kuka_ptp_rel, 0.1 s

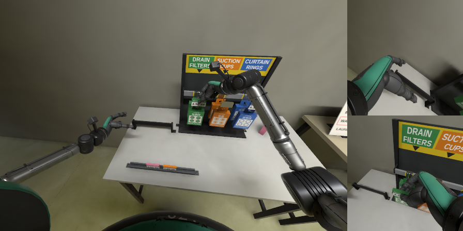R joints 39 25 -26 104 40 -79 48, 548 -72 328, 2 51 -86, 100 -4 0, 6, tips 15 36 125, 24 56 127, 6 57 125, -10 43 56, -22 42 51. L joints -7 65 -21 104 138 12 -1, 509 309 189, 60 -71 -38, -76 -65 1, 96, tips 15 12 123, 24 -105 125, 6 -107 125, -10 -40 66, -21 -39 59. Torso joints 408. Base. Head 6 43. Camera 86 8 652, 72 7 -69, 10 -100 0

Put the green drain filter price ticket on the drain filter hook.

R: GRIP(7.8)
R: SET_thumb({thumb_x 0.2, thumb_y -1.4, thumb_z 0.2})
R: SET_middle({middle_x 0.1, middle_y 1.4, middle_z 0.3})
L: PTP_REL {A1 -0.06, A2 -0.01, A3 0.07, A4 -0.01, A5 -0.04, A6 -0.04, A7 0.03}
